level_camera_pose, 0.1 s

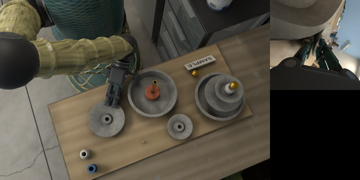R -95 958 211, -25 53 -81, -16 -85 -51, 19. Camera 1800, 0 97 26, 100 0 0
R476739303475553419484415449019

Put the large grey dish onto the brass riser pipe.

R476739303475553419484415449000
